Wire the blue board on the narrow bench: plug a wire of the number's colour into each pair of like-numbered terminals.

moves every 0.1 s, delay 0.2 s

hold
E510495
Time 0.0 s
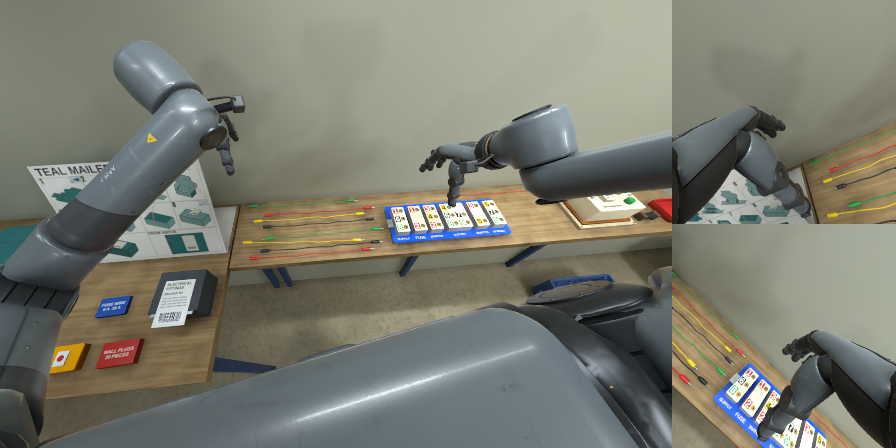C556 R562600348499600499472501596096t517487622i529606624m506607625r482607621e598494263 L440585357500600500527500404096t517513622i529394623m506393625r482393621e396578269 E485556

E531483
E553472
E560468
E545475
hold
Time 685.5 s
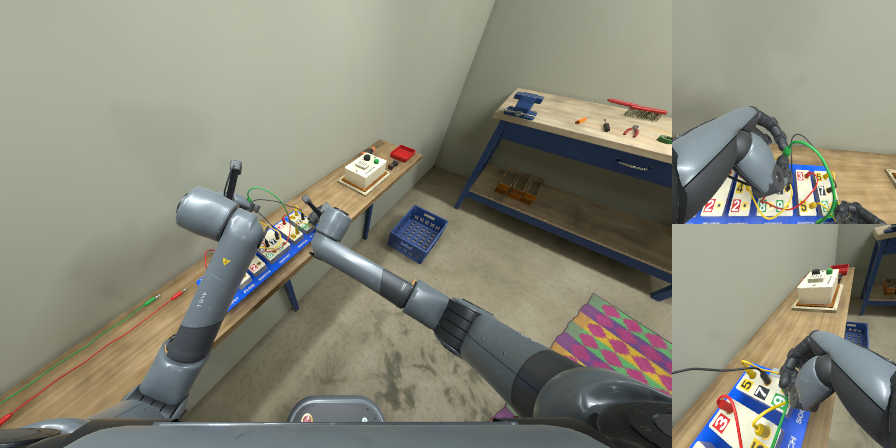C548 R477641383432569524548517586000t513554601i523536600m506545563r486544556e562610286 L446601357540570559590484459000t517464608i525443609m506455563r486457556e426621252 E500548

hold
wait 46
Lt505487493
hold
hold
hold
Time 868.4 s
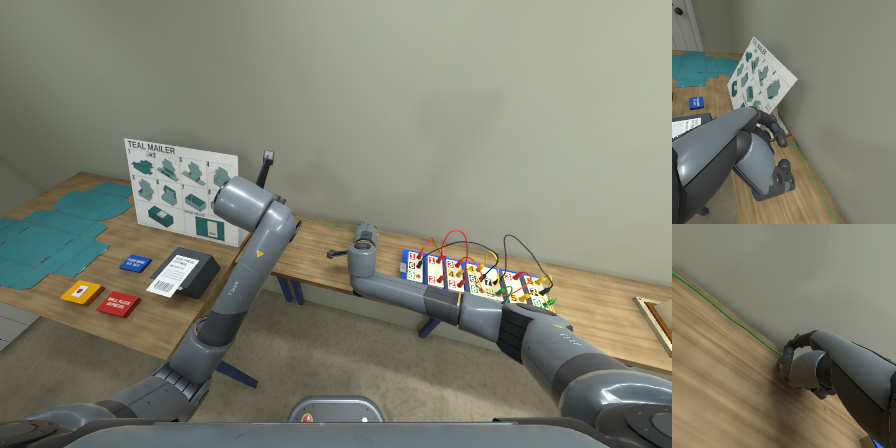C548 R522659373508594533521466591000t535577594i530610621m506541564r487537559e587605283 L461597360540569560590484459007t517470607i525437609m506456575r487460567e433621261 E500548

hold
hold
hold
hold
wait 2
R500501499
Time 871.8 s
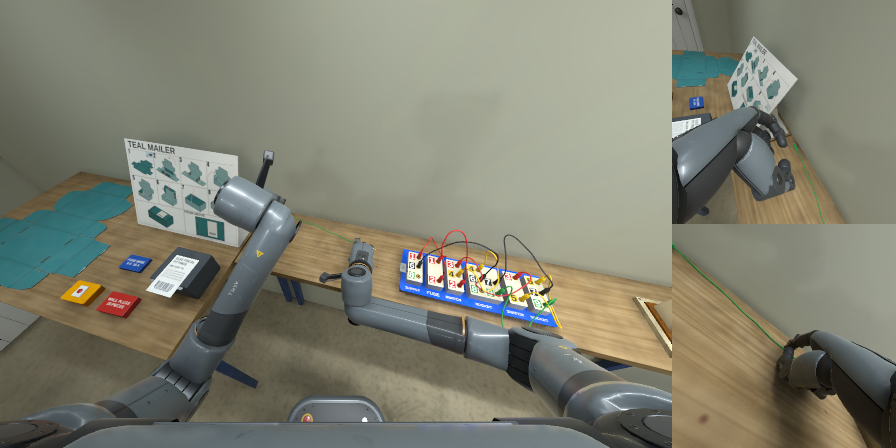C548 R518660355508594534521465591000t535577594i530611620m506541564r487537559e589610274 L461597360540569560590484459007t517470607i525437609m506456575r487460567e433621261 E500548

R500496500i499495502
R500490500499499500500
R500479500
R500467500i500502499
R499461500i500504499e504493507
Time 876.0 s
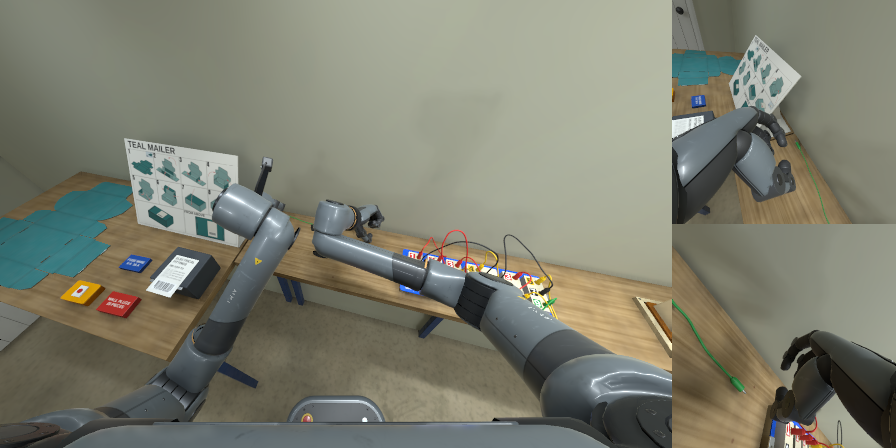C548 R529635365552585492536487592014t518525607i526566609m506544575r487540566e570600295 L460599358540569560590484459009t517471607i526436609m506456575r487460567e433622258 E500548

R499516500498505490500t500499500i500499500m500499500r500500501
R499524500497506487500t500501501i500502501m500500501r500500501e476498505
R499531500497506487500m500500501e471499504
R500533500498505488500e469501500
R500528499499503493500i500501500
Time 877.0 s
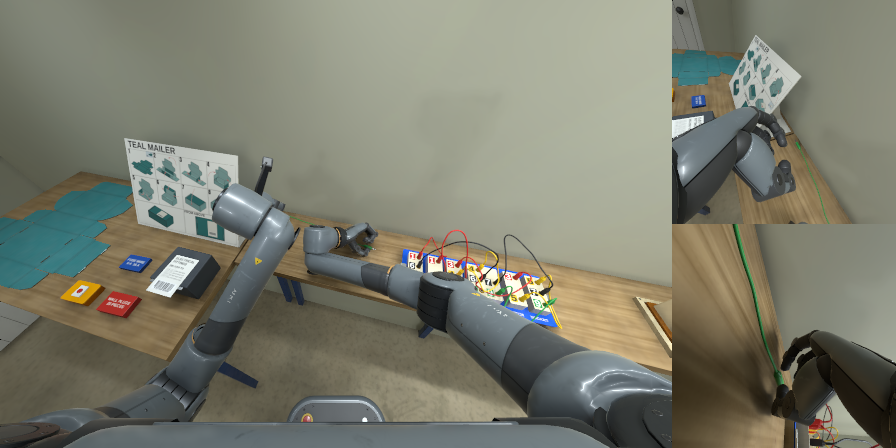C548 R530654364571568481542480589010t518528608i526565609m506544575r487540567e552601295 L460599358540569560590484459009t517471607i526436609m506456575r487460567e433622258 E500548

hold
R500501500
R501502500
R500503500
R500503500
R499503500
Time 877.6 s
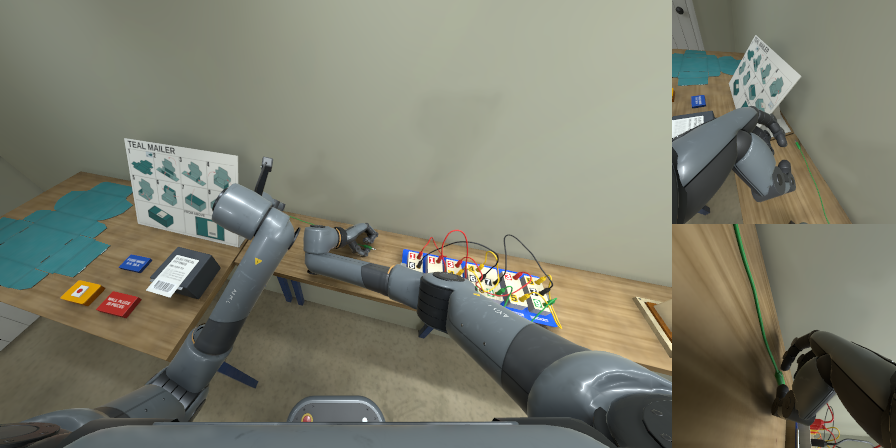C548 R530655364571568481542481589010t518528608i526565609m506544575r487540567e552601295 L460599358540569560590484459009t517471607i526436609m506456575r487460567e433622258 E500548

R500504500t500503500i500497500
Rt501504500i500495500
Rt501504500
Ri500495500
Ri500495500
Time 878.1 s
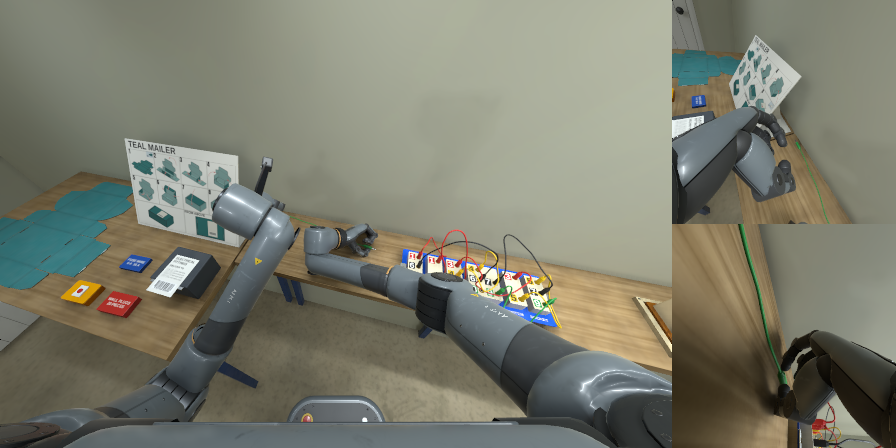C548 R530656364571568481542480588007t516530608i525564609m506544575r487540567e551601295 L460599358540569560590484459009t517471607i526436609m506456575r487460567e433622258 E500548

Rt500501500
R500504498t500502500i499495500
Rt500503500i499495500
Rt500504500i499495500
R500504498t500504500i499495500
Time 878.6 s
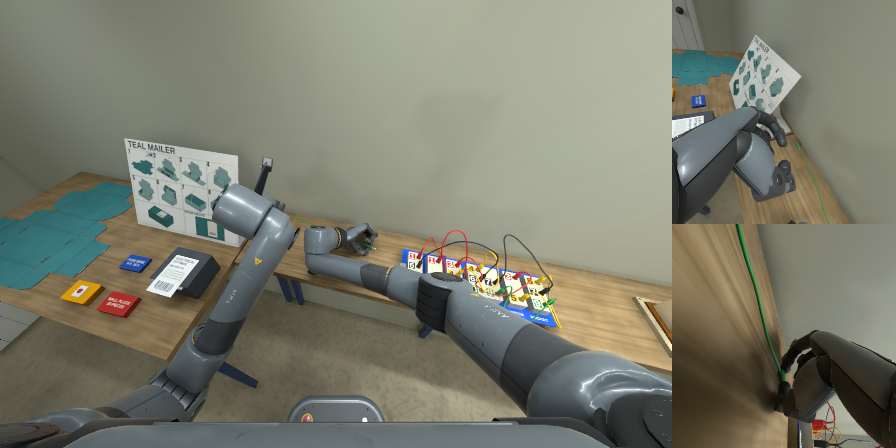C548 R530656365571568482542480588002t517533608i525560609m506544575r487540567e551601295 L460599358540569560590484459009t517471607i526436609m506456575r487460567e433622258 E500548

R500503498t501499499i500499499
Rt501502498i500496498m500500499r500500499
Rt501506497i499493496m500500497r500500497
R500503499t501508496i499491496
Rm500500497r500500497
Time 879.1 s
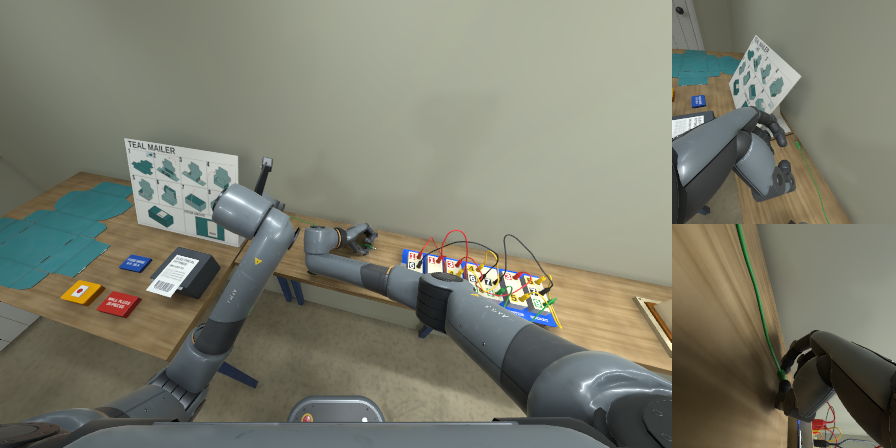C548 R530656364571568482542480588000t517535607i525558609m506544575r487540567e551601295 L460599358540569560590484459009t517471607i526436609m506456575r487460567e433622258 E500548

Rt502508496m500500497r500500497
Rm500500497r500500497
Rm500500497r500500497
Rm500500497r500500497
R500500500500500500500t501506497i499493497
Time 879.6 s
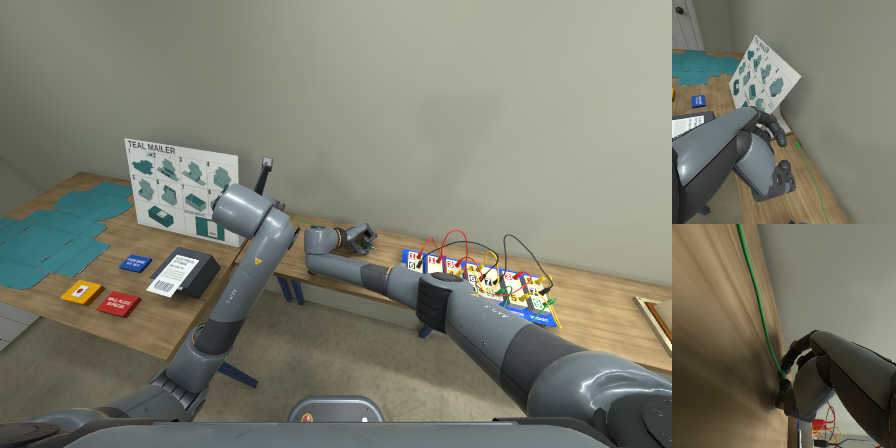C548 R530656364571568481542480588000t517536607i525557608m506544570r487540562e551601295 L460599358540569560590484459009t517471607i526436609m506456575r487460567e433622258 E500548

Rt501502499i500498499m500500501r500500501
R500499499499500500500t500499500i500501500m500500502r500500502
Rt500499500i500502500
R500498500t500498500i500503500
R500498500t500497500i500503500
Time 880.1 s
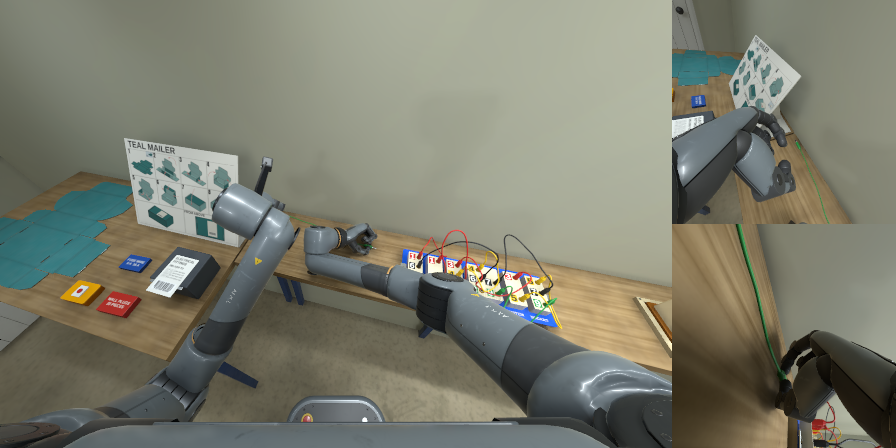C548 R530655364570568481542481588000t517536607i525557609m506544568r487540560e552601295 L460599358540569560590484459009t517471607i526436609m506456575r487460567e433621258 E500548

R500497500t500495500i500504500m500500502r500500502
Rm500500504r500500504
Rm500500504r500500504
Rt501499500m500500503r500500503
Rm500500502r500500502
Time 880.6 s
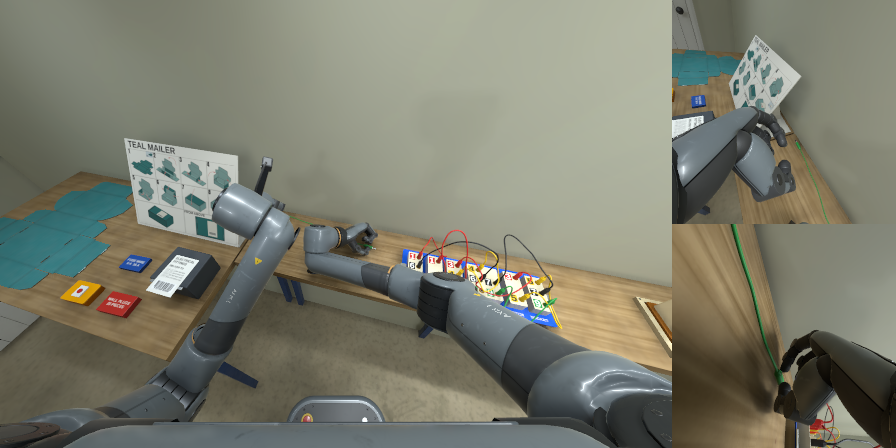C548 R529654364570568481542481589006t517531607i525562609m506544571r487540563e552601295 L460599358540569560590484459009t517471607i526436609m506456575r487460567e433622258 E500548

hold
R500502500m500500501
R500503500
R500503500
R500503500
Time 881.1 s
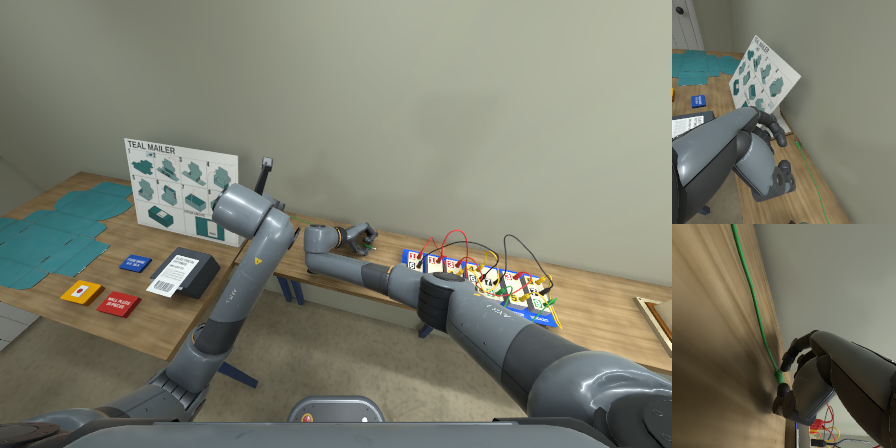C548 R530655364571568481543481588007t517530607i525563609m506544574r487540566e552601295 L460599358540569560590484459009t517471607i526436609m506456575r487460567e433622258 E500548

R500504500
R500504500t500502500i500498500
Rt500504501i499496501
hold
Rt500503500i499495500
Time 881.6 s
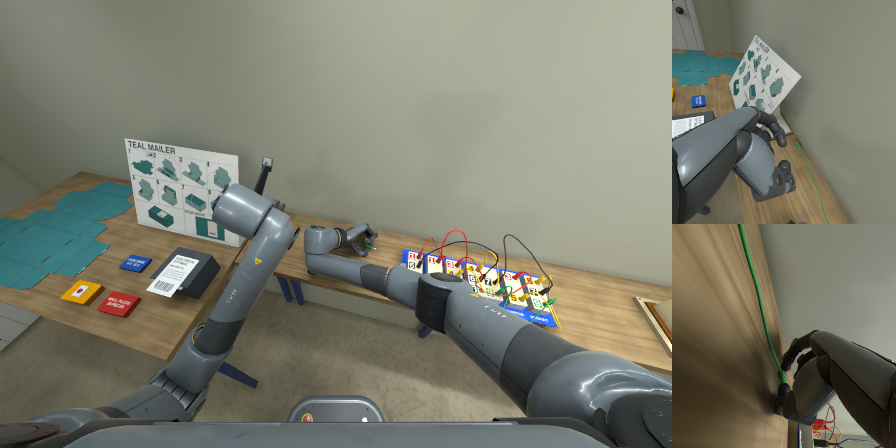C548 R530656365571568481543480588007t517530607i525563608m506544575r487540566e551601295 L460599358540569560590484459009t517471607i526436609m506456575r487460567e433622258 E500548

Rt500502500i499495500
R500504498t500502500i499495500
R500503498t500503500i499495500
Rt500503500i499494500
Rt501500500i499497500
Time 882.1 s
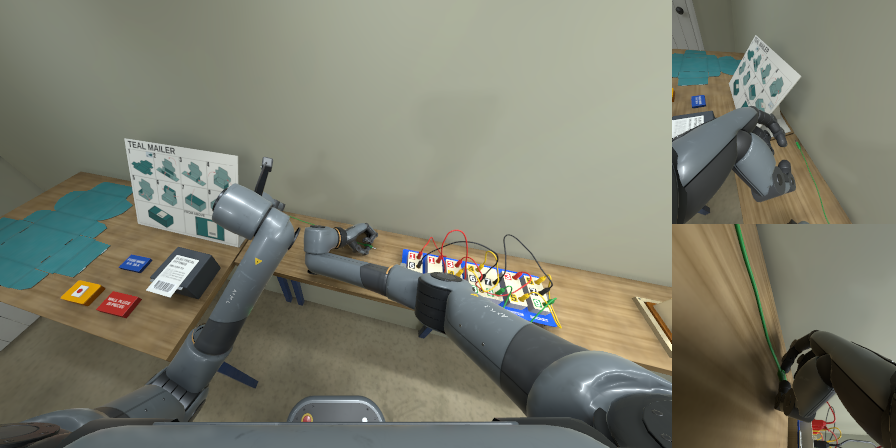C548 R529656365570569482543480588001t517535608i525560609m506544575r487540566e551601295 L460599358540569560590484459009t517471607i526436609m506456575r487460567e433622258 E500548

Rt501501498i500497498m500500499
Rt501505497i499494496m500500497r500500497
Rt501508496i499492495
Rm500500497r500500497
Ri499492496m500500497r500500497
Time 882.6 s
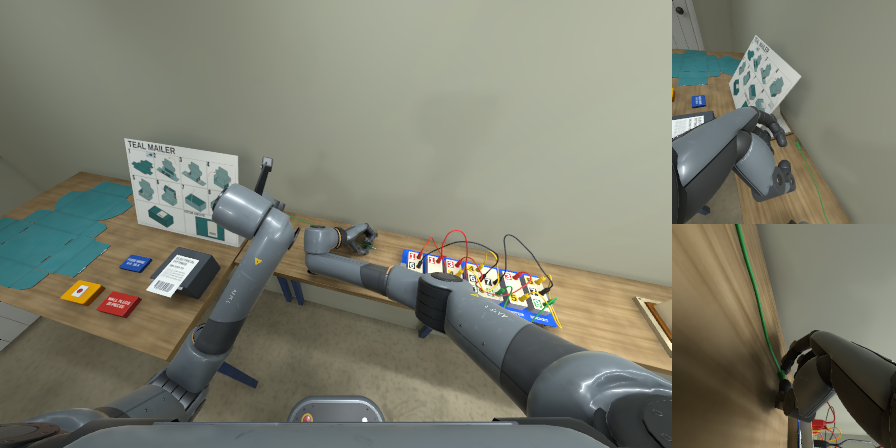C548 R530656365570568481543480588000t517536607i525557608m506544574r487540566e551601295 L460599358540569560590484459009t517471607i526436609m506456575r487460567e433622258 E500548

Rt502508496m500500497r500500497
Rm500500497r500500497
Rm500500497r500500497
R500500500500500500500t501506497i499493497
Rt501502499i500498499m500500501r500500501
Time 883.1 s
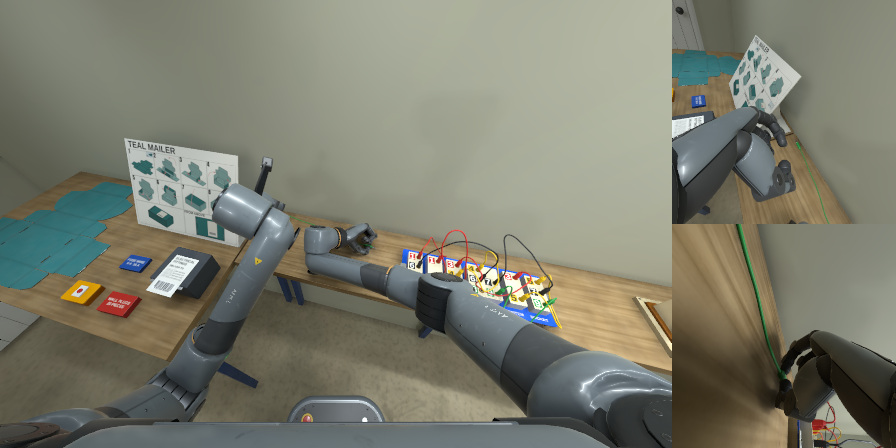C548 R530656365570568481543480588000t517536607i525557608m506544569r487540561e551601295 L460599358540569560590484459009t517471607i526436609m506456575r487460567e433622258 E500548

R500499499499500500500t500499500i500501500m500500502
R499498499t500499500i500502500
R498497500t500498500i500503500
Rt500497500i500503500
R498498500t500495500i500504500m500500502r500500502
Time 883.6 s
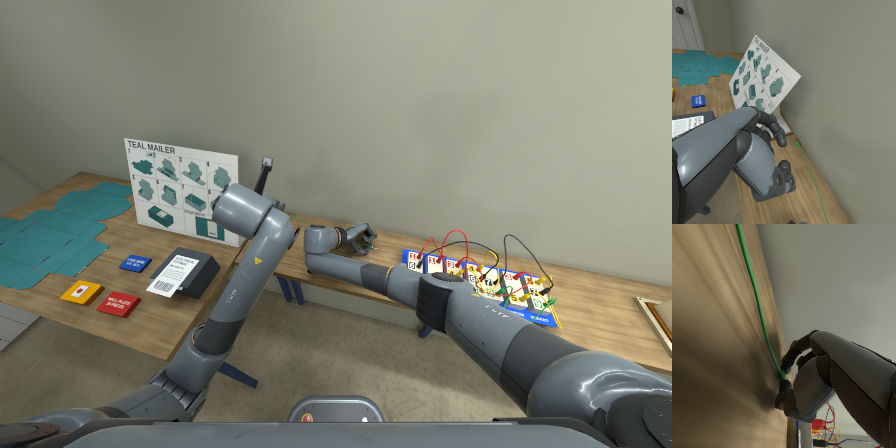C548 R529655364570568481543481588000t517535607i525558609m506544569r487540560e551601295 L460599358540569560590484459009t517471607i526436609m506456575r487460567e433622258 E500548

Rm500500504r500500504
Rm500500504r500500505
Rt501499500m500500503
Rm500500502r500500502
hold
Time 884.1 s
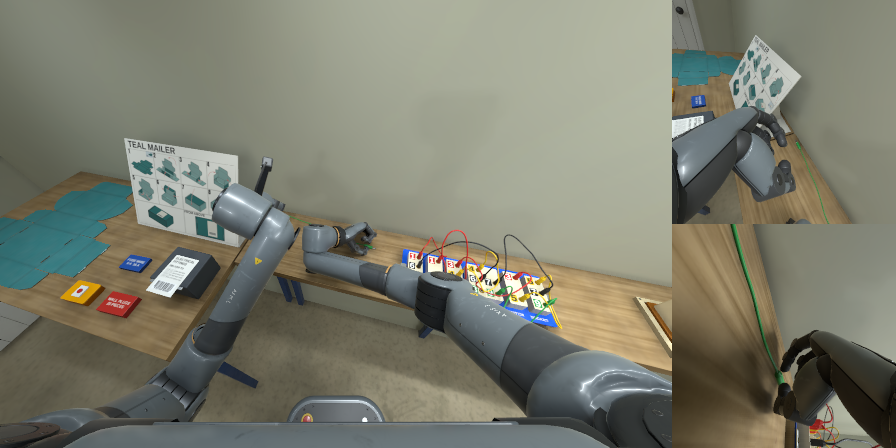C548 R529654364570568481543481588007t516530607i525563609m506544572r487540564e551601295 L460599358540569560590484459009t517471607i526436609m506456575r487460567e433622258 E500548

R500501500m500500501r500500501
R500503500
R500504500
R500504500
R500503500
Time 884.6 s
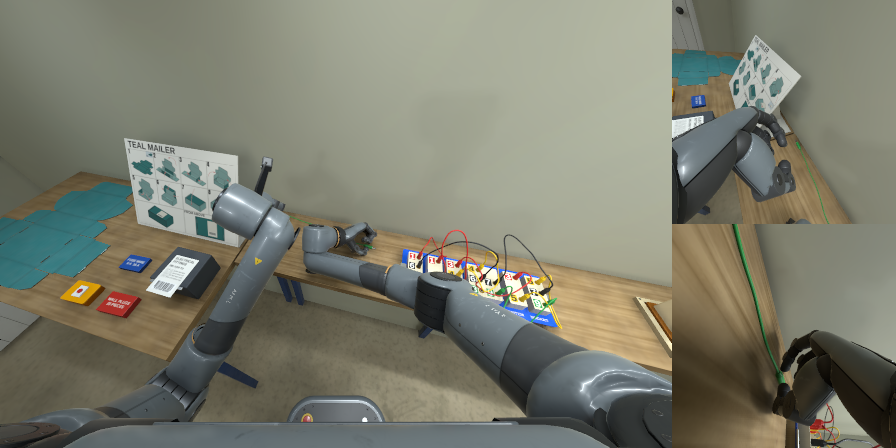C548 R529655364570568481543481588007t517530607i525563609m506544575r487540567e550601295 L460599358540569560590484459009t517471607i526436609m506456575r487460567e433622258 E500548

R500503500t500502501i500498501
R500504500t500504501i499496501
hold
Rt500503500i499495500
Rt500503500i499495500
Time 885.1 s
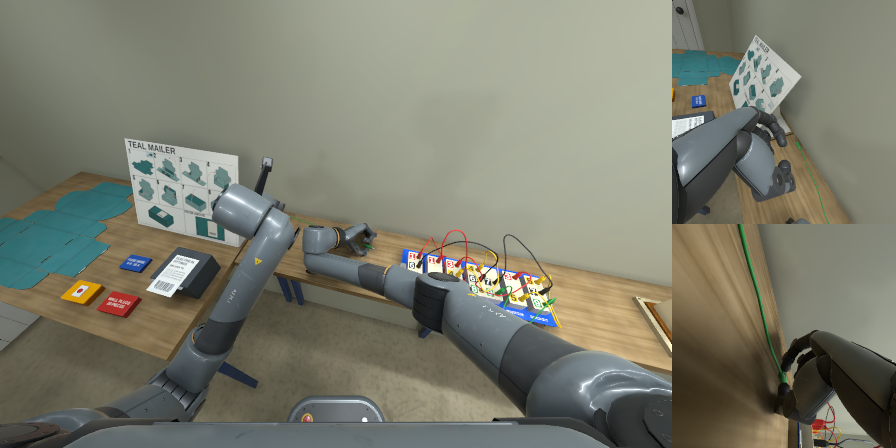C548 R529656365570568481543480588005t517531608i525562609m506544575r487540567e550601295 L460599358540569560590484459009t517471607i526436609m506456575r487460567e433622258 E500548

R500504498i499495500
Rt500503500i499494500
R500504498t500503500
Rt500499499i500499499
R500504498t501502498i500496498m500500499r500500499
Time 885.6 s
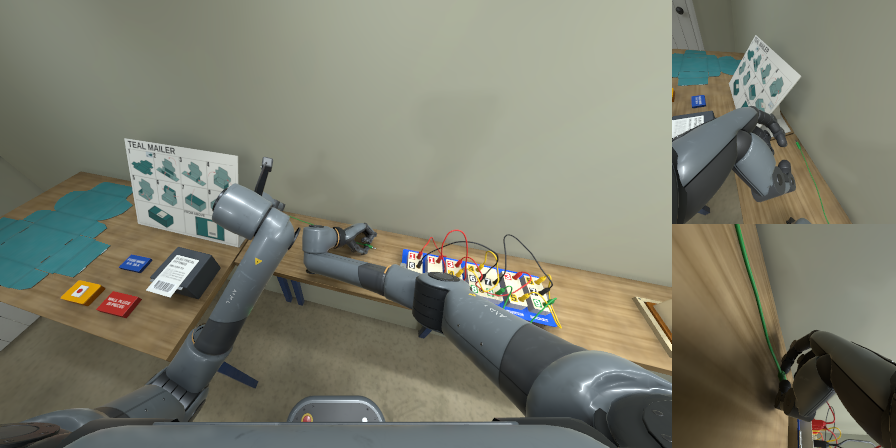C548 R528655365570569481543480588000t517535608i525559609m506544575r487540567e550601295 L460599358540569560590484459009t517471607i526436609m506456575r487460567e433622258 E500548

Rt501505497i499493496m500500497r500500497
Rt501508496i499491495
Rm500500497r500500497
Rm500500497r500500497
Rm500500497r500500497
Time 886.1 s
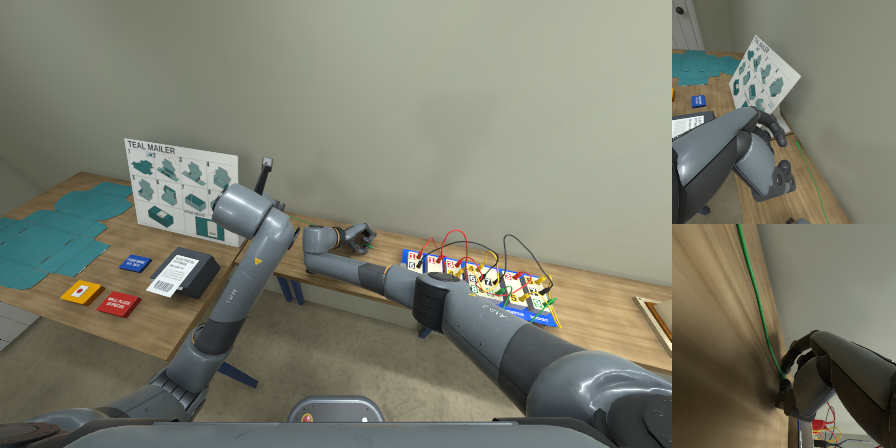C548 R528656365570569481543480588000t517536607i525558608m506544572r487540564e550601295 L460599358540569560590484459009t517471607i526436609m506456575r487460567e432622258 E500548

Ri499491496m500500497r500500497
Rm500500497r500500497
R500501499t503510495i499489494m500500497 L500501501500500501500
R500495499t504518490i498482489r500501498 L501503503500503504500
R501487498501501501500t505524485i498478484m500501498 L503506505499507508500
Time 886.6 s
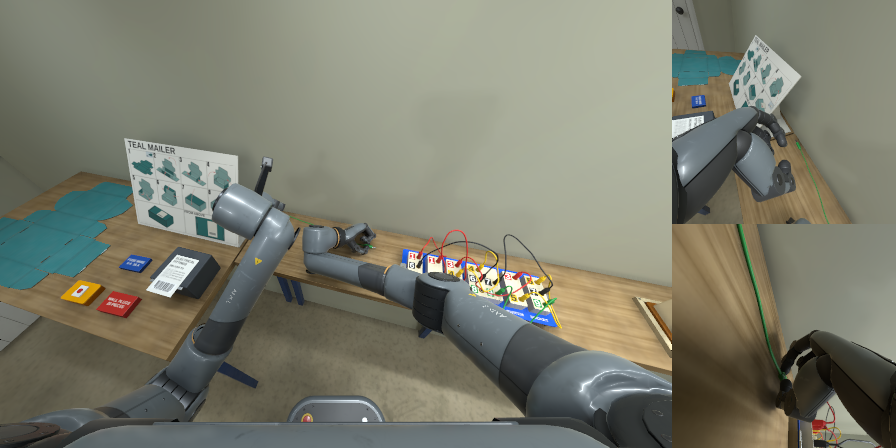C548 R529656365570568481543480588000t516536607i525558608m506544568r487540560e550601295 L460599358540569560590484459009t517471607i526436609m506456575r487460567e433622258 E500548

R502480497506503507500t505520487i499481486m500501498r500501499 L506509508499511512500
R503480496510505513500t505517491i499483489m500500497r500501498 L507511510499515515500
R505485495513507517500t504513493i499486492m500500497 L508512511498517517500
R505491494515508518500t505516492i499484490m500501499r500501499 L508513512498517518500
R505494493515509518500t505518489i498482487m500501500r500501499 L508514512498517519500
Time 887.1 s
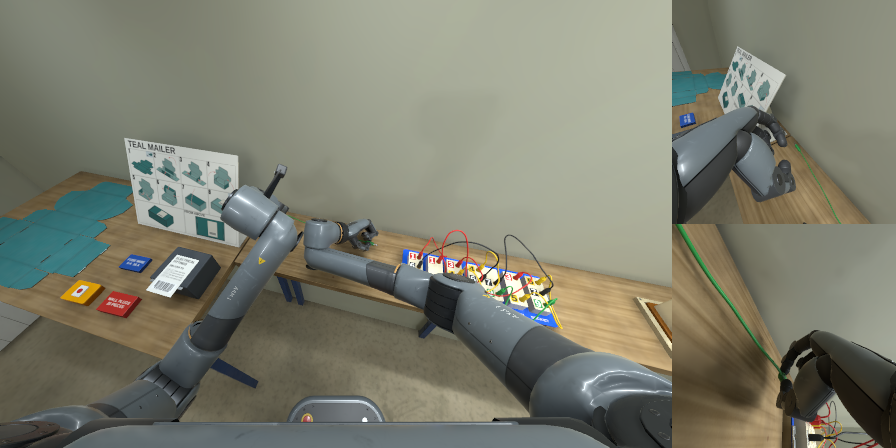C548 R529649364562577484548479585000t516537607i525557609m506545564r487542557e557602295 L462603361536577553584498445009t517471607i526436609m506456575r487460567e428620260 E500548

R505495493515509518500t506521487i499480485m500500501r500501500 L508514512498518519500e481488511
R505495493515509519500t505517490i499483489 L508513512499518518500e482487512
R505495493515508519500t504513493i499487492m500500499r500501499 L508514511499517518500e485487512
R505496493515508519500t504512493i499488492m500500499 L509514511498517518500
R505497493516508518500r500500501 L509514512498518518500
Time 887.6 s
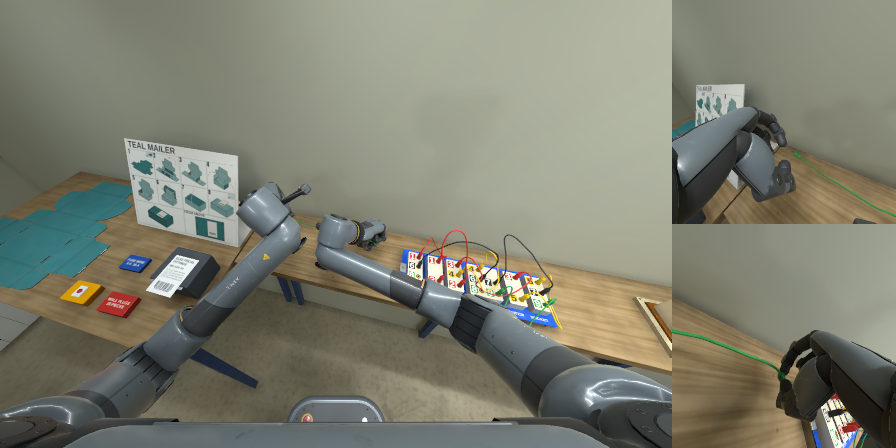C548 R531646361530596500569479569000t516536608i525557610m506545563r486543556e570608286 L466611367522589539558520421009t517471607i526436609m506456575r487460567e418614266 E500548

R505497493516508518500e517510475 L509514512498518518500
R505497492515508519500e516509474 L509514511498518518500
R504497492515508519500e514510472 L509514511499517518500
R504497492515508519500e512510470 L509515511499517518500
R504497489515509519500e511509467 L509514511498518518500
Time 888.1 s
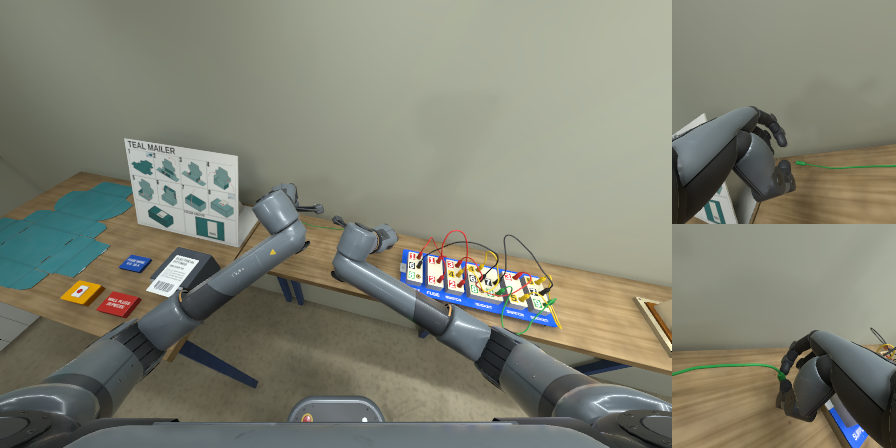C548 R532644358496597526584489553000t516536608i525557610m506545562r486543557e579615273 L470619373501595531520530407009t517471607i526436609m506456575r487460567e413607273 E500548

R503498483515509519500e511508463 L509514511498518518500
R500499473515508518500m500500501 L509514510499517518500
R498499463514507516500 L509515510499517518500
R496499458510505511500t504514493i499487491 L509514510498517518500
R495499458505503506500e509499463 L508513509498516517500
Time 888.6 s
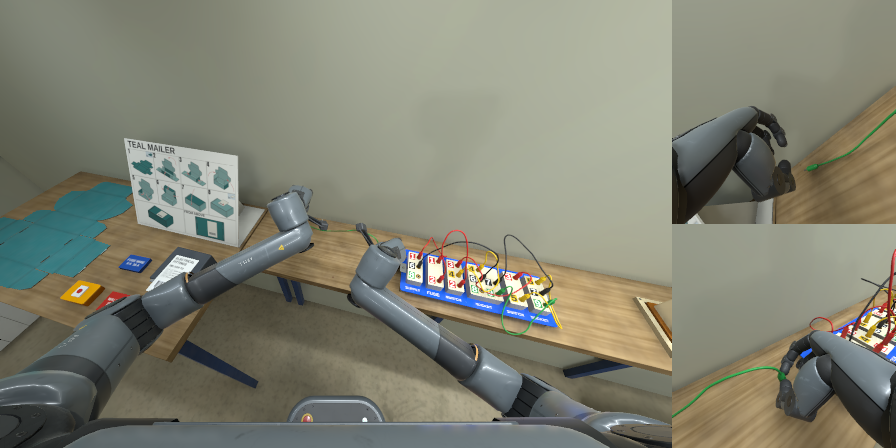C548 R533641351471580553592509538000t516536608i525557610m506545562r486543557e586619253 L474627379478592531479527406009t517471607i526436609m506456575r487460567e412600281 E500548

R495500467502501503500t505516491i499484489e508497476 L506511508499513513500
R496501478t506519489i499482487 L505509506499510509500
R498501489r500500499 L503505503499505505500
Rt504514492i499486491m500500499
Rt504512493i499488492
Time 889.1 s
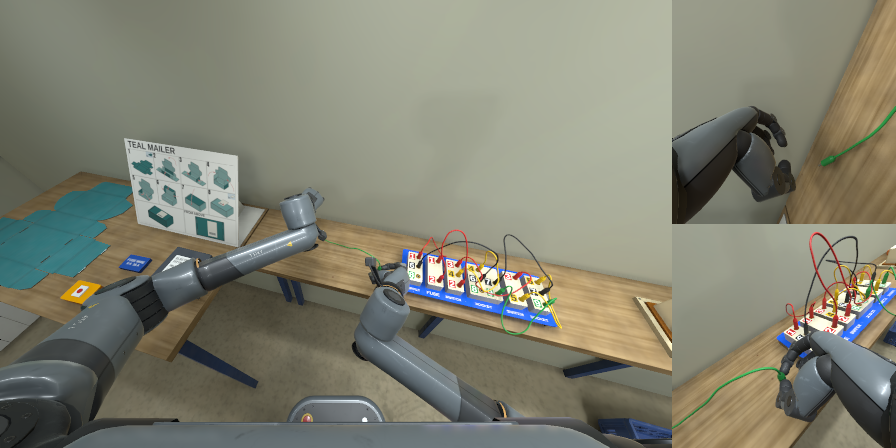C548 R531640333465570562593516534000t516536608i525557610m506545563r486543557e590619236 L477634384462585537450514415009t517471607i526436609m506456575r487460567e414595288 E500548

hold
Rm500500501 L499501500
L499505501502500502500
L500511501505500504500
L501520502508500507500
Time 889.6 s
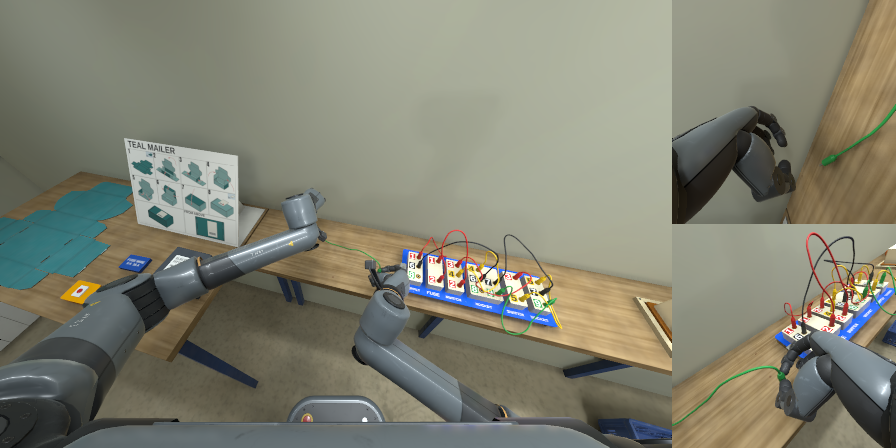C548 R531641332465570562593516534000t516536608i525557609m506545562r486543556e590619235 L477634384462585537449513415009t517471607i526436609m506456575r487460567e414595288 E500548

L500527503510499510500
L499533503510499510500e513510498
L499535502508500508500
L500528502505500504500
L500520500502500502500
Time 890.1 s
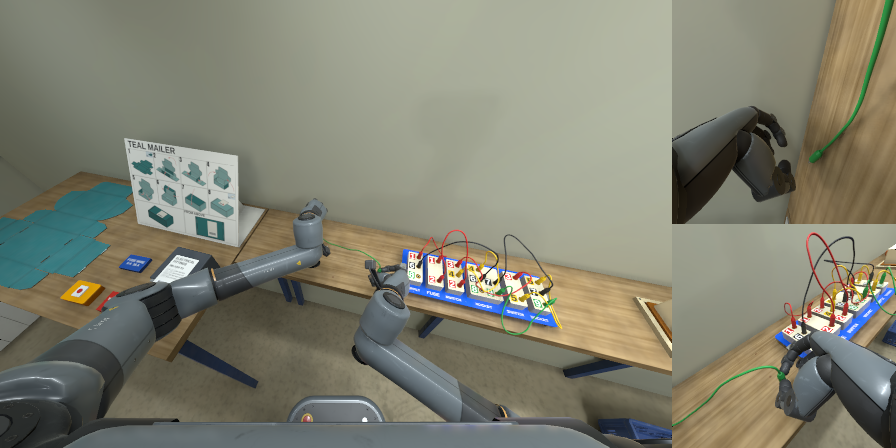C548 R531641332465570562593516534000t517536608i525557609m506545563r486543556e590619236 L477645386450573547447518417009t517471607i526436609m506456575r487460567e419600287 E500548

L500509500
hold
L500500500
hold
hold
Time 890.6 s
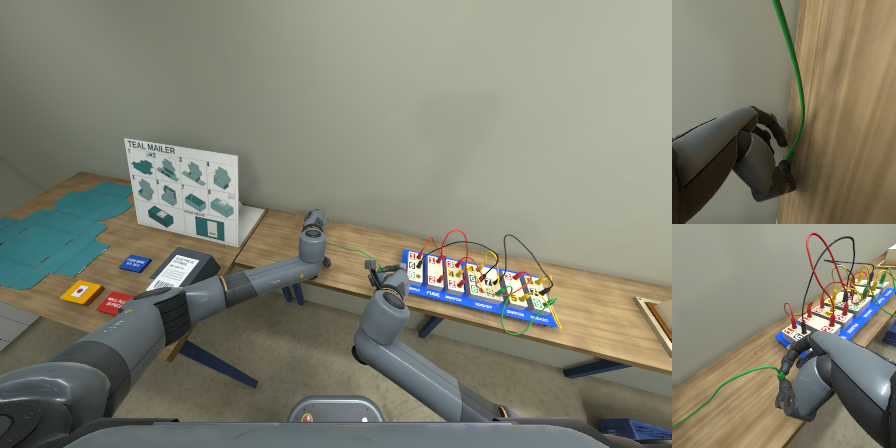C548 R531641332465570562593516534000t517536608i525557609m506545563r486543556e590619236 L477654386447568550446519418009t517471607i526436609m506456575r487460567e423602286 E500548

L500501500
L500503500
L500504500
L500505500
L500505500
L499506499t501498500i500502500
Lt501495501i500504501
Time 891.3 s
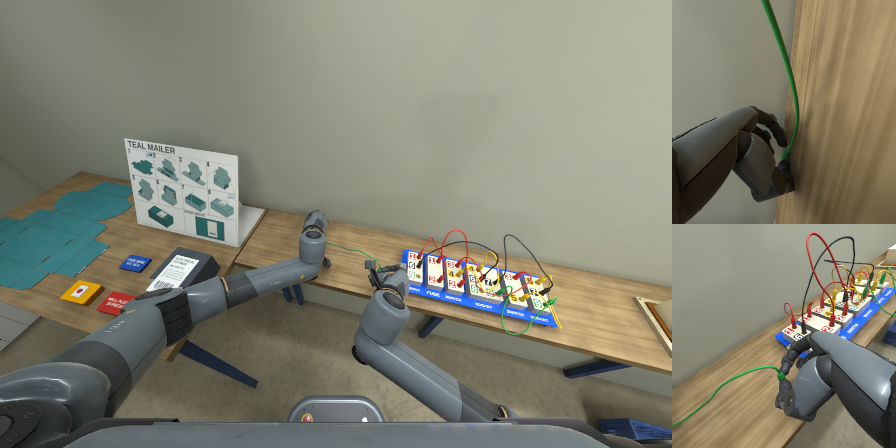C548 R531641332465570562593516534000t517536608i525557609m506545563r486543556e590619236 L477655387447568551446519418008t517471607i526436608m506456575r487460567e423603286 E500548

hold
Li500505500
Lt500498500i499505500
hold
L498506499t500498500i500505500
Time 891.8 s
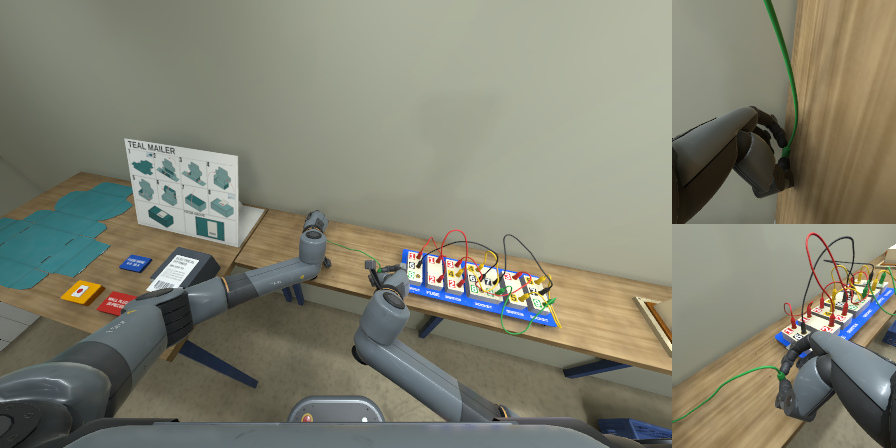C548 R531641332465570562593516534000t517536608i525557609m506545563r486543556e590619236 L477655387447568551447520418003t517467608i525437609m506456575r487460567e423603286 E500548

Lt500497500i499505500
Li499506500
L497506498t500497499
L497506498t500496499i499506499
Lt501498498i500503498m500500499r500500499
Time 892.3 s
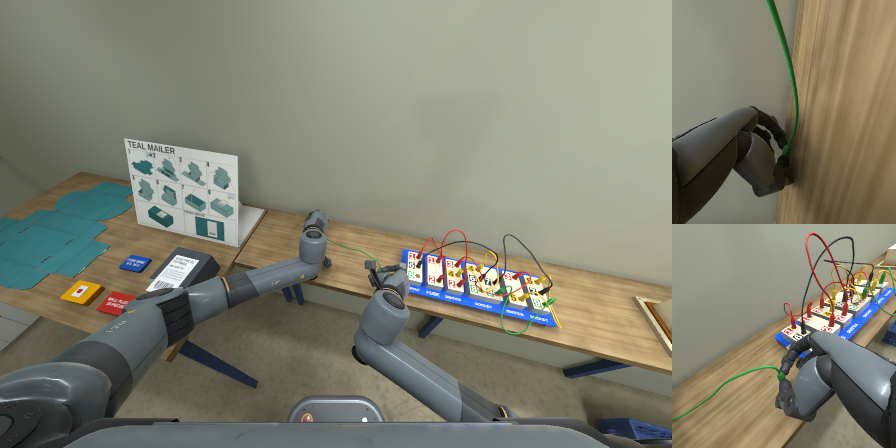C548 R531641332465570562593516534000t517536608i525557609m506545563r486543556e590619236 L477655387448568551446520418000t517464608i525440610m506456575r487460567e424603286 E500548

Lt501495497i499506496m500500497r500500497
Lt502493495i500509494
Li499509495m500500497r500500497
Li499509496m500500497r500500497
Lm500500497r500500497
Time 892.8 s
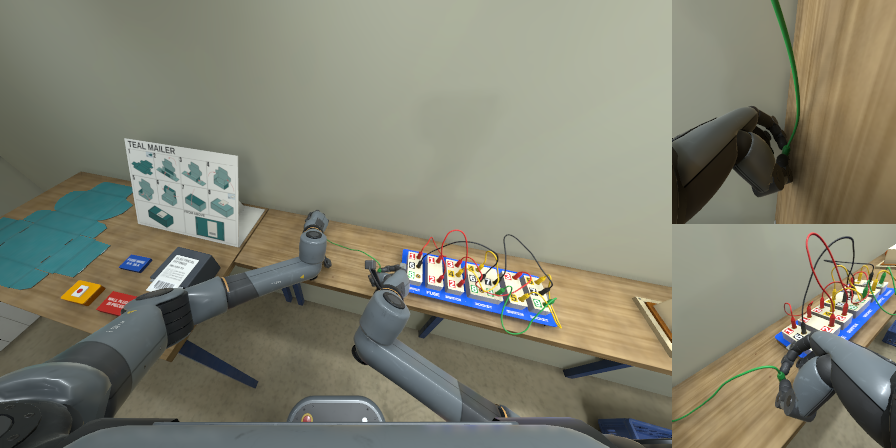C548 R531641332465570562593516534000t517536608i525557609m506545563r486543556e590619236 L477655387447568551446520418000t517463607i525441609m506456573r487460564e424603286 E500548

Lm500500497r500500497
Lt501493497m500500497r500500497
L498503499t502490495i499511494m500500497
R500499501 L498496499499499500500t504482490i499518489m500500497r500499499
R501496501 L498488499500499499500t505477485i498523483r500499499
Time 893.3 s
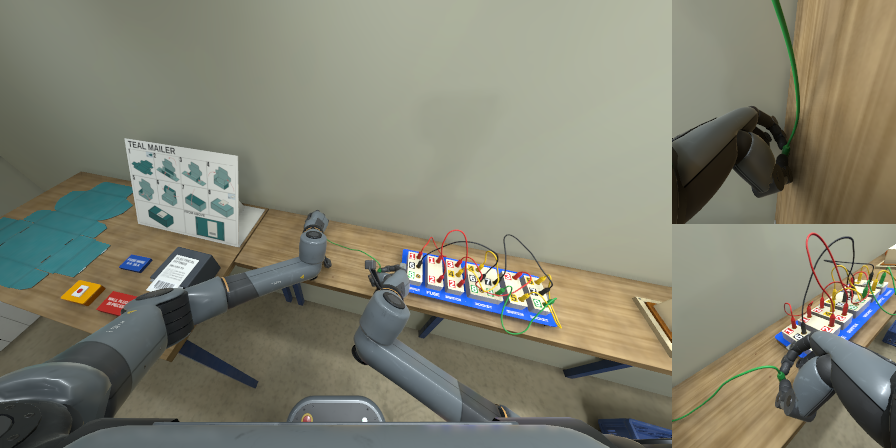C548 R531641332465570562593516534000t517536608i525557609m506545563r486543556e590619236 L477655387447568551446520418000t517463607i525441608m506456568r487460560e424603286 E500548

R503488503500499500500 L501477498501497496500t505478486i498522484m500499498r500499499
R506479505 L503472495501494492500t504481489i498519487m500499498r500499498
R509474507500499500500 L505470493502490488500t504485492i499516490m500500497r500499498
R509473507500499500500e505497509 L506471492502487484500t503489495i499512493m500499498r500499498
R508476507500498500500e506497510 L508470491503485481500t504487494i499513492r500499499
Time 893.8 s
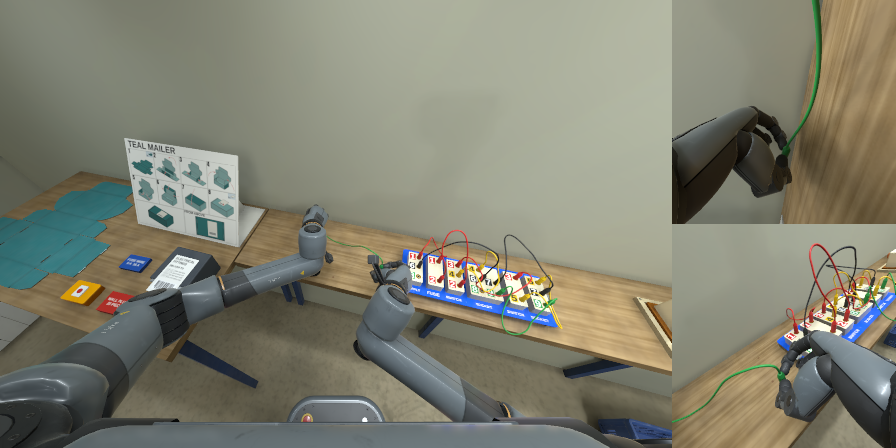C548 R532636333464570562592516535000t517536608i525557609m506545563r486543556e590619236 L478647385450571549452524416000t516463607i525442609m506455564r487459558e422603285 E500548

R507479506e504498508 L508470490503484480500t504488493
R507480505e502499508 L507469490503484480500t504486492i499514491m500500501
R506480505501499500500 L507469490503484480500t504483490i499517489
R506480506 L507469489504484480500t505481489i499519487e513507498
R507481506 L508469489504484480500t505479486i498521484e514506498
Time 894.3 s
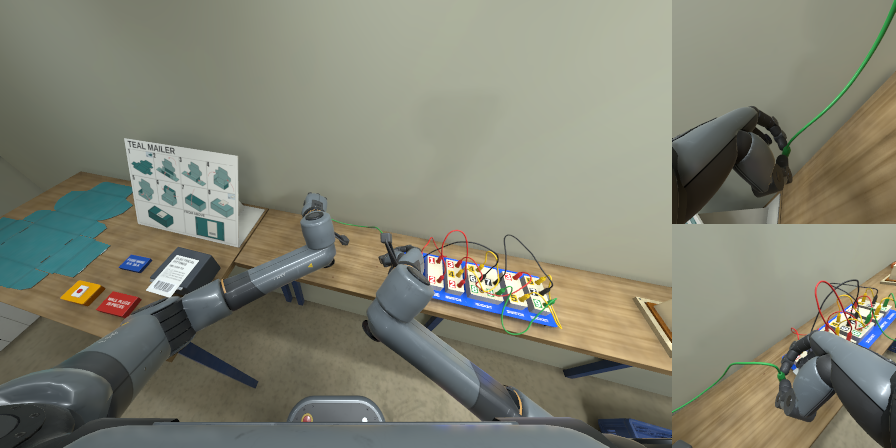C548 R536623336463570561591516537000t517536608i525557609m506545563r486543556e592618241 L482631380465584541487539409000t516463608i525442609m506454562r486457556e425606282 E500548

R506480506500499500500 L507470489503484480500t506476484i498523482e517507498
R506480505 L507470489503484480500t506475483i498524481e520507498
R507480505 L507470489503484480500t506478485i498522483e522506499
R507479506500499500500 L508470489503484480500t506475483i498524481e523504500
R510476509500498500500 L508472488503484480500t506478485i498522483e521502502
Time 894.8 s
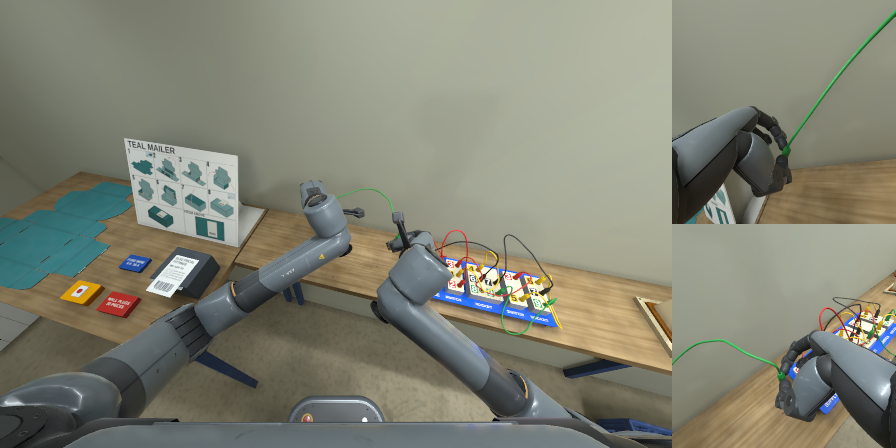C548 R540613339461570560590516539000t517536608i525557609m506545563r486543556e592617246 L486615374487591540530542414000t516463608i525442610m506454563r486457556e433610280 E500548

R514474512 L509476487503484480500e515498505
R519477516500498500500 L510481485503484480500t506480487i499520485e516500502
R522483518500498500500 L512487484503484480500t505483490i499517488e522504495
R521490517501498500500 L514493482503484480500t504487493i499514491m500500499r500499500e525508489
R518494514 L516497480503484480500t504488494i499512492e525508486
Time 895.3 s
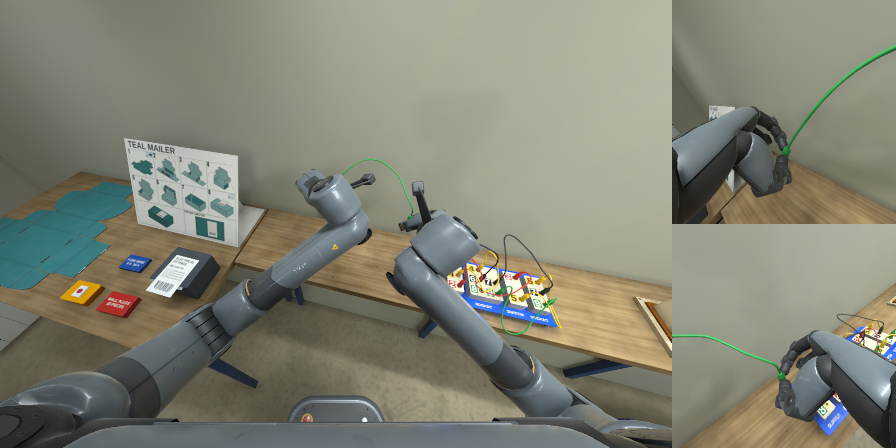C548 R546600345459570559589517542000t517536608i525557609m506545563r486543556e593616253 L491601368509589545567528431000t516463608i525442610m506454563r486457556e443611281 E500548

R515498511500499499500 L516500479503484480500e524508484
R511498509500499499500 L515500479503484480500m500500501e518506488
R509499508 L514500480503485481500r500501500e512504492
R508499507 L513500483502487483500e508502495
R506500505 L511501487501490487500e503499499
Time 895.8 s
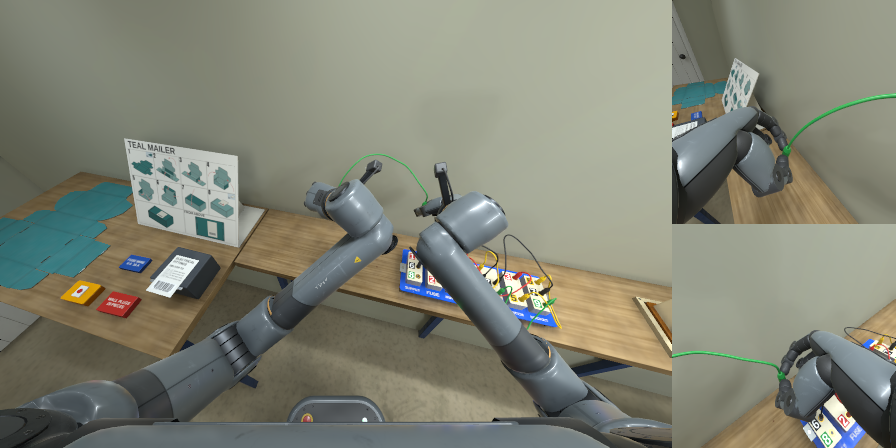C548 R555597353458570558588516545000t517536608i525557609m506545563r486543556e596614255 L500598358527579556590501456000t517463608i525442610m506454562r486456556e454616275 E500548

R504500503500499500500 L508500490501493491500e499498503
R502500502 L504500495501496495500e498499503
Lr500500501
L499500500
hold
